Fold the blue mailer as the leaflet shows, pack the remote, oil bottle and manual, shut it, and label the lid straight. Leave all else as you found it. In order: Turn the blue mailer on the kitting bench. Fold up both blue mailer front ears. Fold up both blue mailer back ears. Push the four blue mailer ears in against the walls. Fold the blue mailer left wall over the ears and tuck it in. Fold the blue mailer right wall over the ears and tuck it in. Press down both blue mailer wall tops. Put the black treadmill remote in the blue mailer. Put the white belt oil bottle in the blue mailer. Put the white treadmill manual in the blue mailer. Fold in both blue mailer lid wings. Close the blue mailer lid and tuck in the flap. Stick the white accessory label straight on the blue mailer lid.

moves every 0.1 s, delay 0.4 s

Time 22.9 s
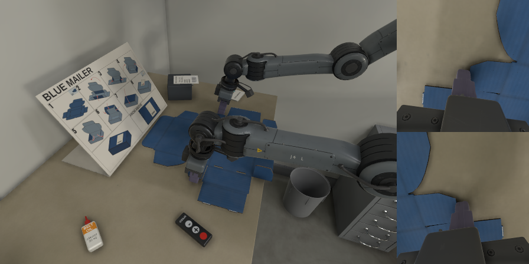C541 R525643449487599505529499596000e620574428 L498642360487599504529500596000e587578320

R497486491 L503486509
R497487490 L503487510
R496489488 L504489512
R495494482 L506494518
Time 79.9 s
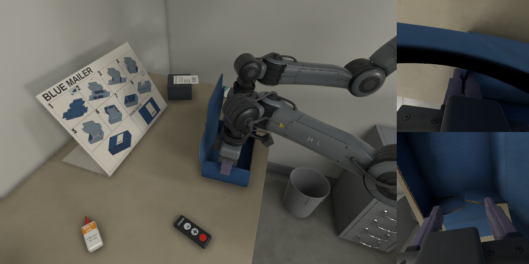C541 R537630413500600500405500531072e627581414 L521633361493600500527502596010e595583320

hold
hold
hold
L503518500499500500507
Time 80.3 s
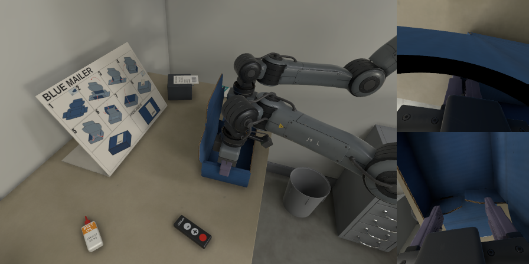C541 R537630413500600500405500531072e627581414 L521634361493600499527503596009e595583321

L503518500498500501500
hold
L503518500
hold
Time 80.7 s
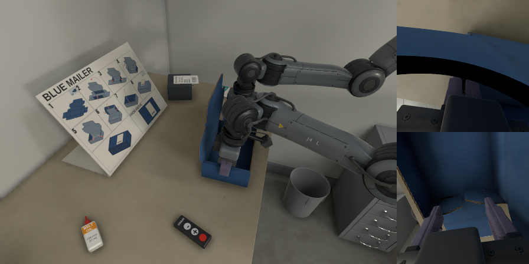C541 R537630413500600500405500531072e627581414 L521634361493600499527503596009e595583321

hold
hold
R504494501500501500460 L503513500500500500490
R506482502500502500460 L503508500
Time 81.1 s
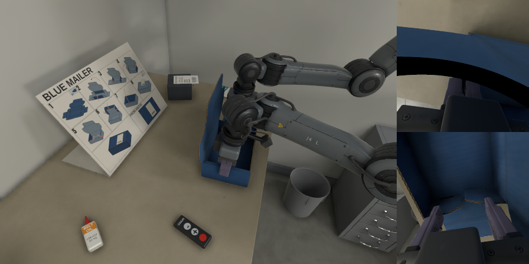C541 R537630413500600500405500531072e627581414 L521635361492600498527505596010e594582321

R508482509500508500460 L503507500
R509491516500515500500
R509499520500519500500
R509502520500519501460
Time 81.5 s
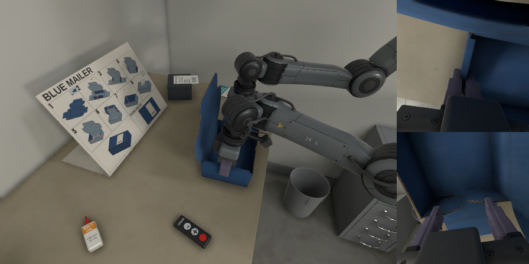C541 R538626413500600500405500532072e628582414 L521635361492600497527505596010e594583320

R508503519499518502460
R507504519499518502466
R506504519499518503500
R504503518500518504500
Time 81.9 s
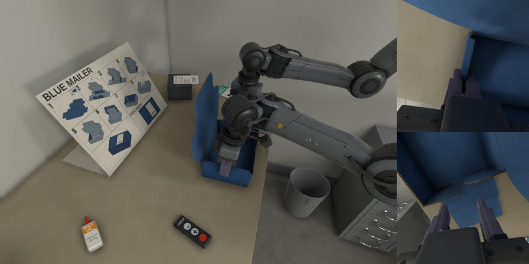C541 R541624421499600500417499556034e631584416 L521635361492600498527504596010e594583320

R504504518500518504500
R505504518499518504500
R505504518499518504500
R505504518499517504500
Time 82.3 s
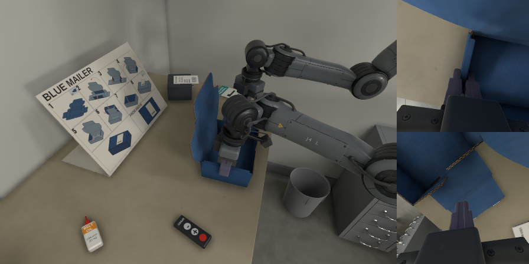C541 R543625429493600499436496577000e635586419 L521635361492600498527504596010e594583320

R504505518499517504500
R504504518499518504500
R505504518500518505500
R505505518500518504500
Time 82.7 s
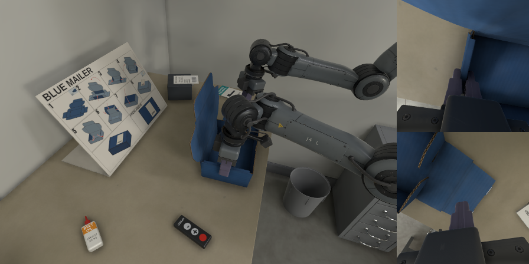C541 R545626437487599500460495591000e640589421 L521635361492600498527504596010e594583320

R504507517499518502500
R503510515498518501500
R504515512498518498500
R504521508497517495500
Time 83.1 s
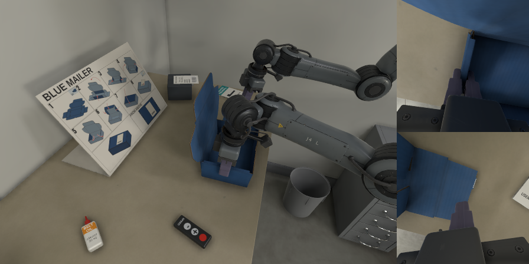C541 R546628445481598504487494599000e643590423 L521635361492600498527504596010e594582320

R502524506496515493500
R501525504496513493500
R501522501497509495500
R502517498
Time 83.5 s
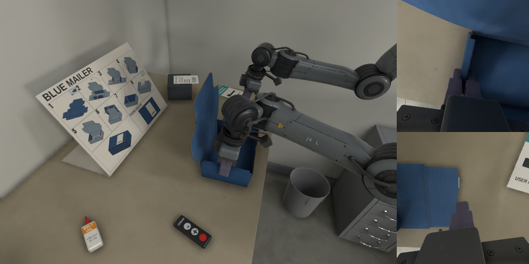C541 R547634450485599505515497599000e642589424 L521635361492600498527504596010e594583320

R501510496
R500505495
R499499495
R499496494
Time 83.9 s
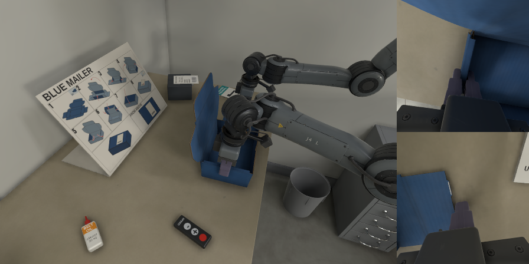C541 R547644450493600502528500596000e637587424 L521635361492600498527504596010e594583320

R500491497
R500488496500500500500
R499486494
R498484492
